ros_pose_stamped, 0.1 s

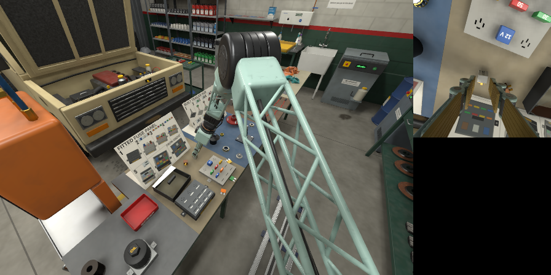R 614 763 70, -8 33 -94, -97 -24 0, 36. Camera 47 260 872, 60 44 -67, 59 -80 0
pose: {position: {x: 0.6138, y: 0.7627, z: 0.0697}, orientation: {x: -0.775, y: 0.608, z: 0.135, w: 0.107}}
gripper: {position: 0.0357}

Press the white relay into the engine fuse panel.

pose: {position: {x: 0.6135, y: 0.7626, z: 0.0695}, orientation: {x: -0.774, y: 0.609, z: 0.135, w: 0.107}}
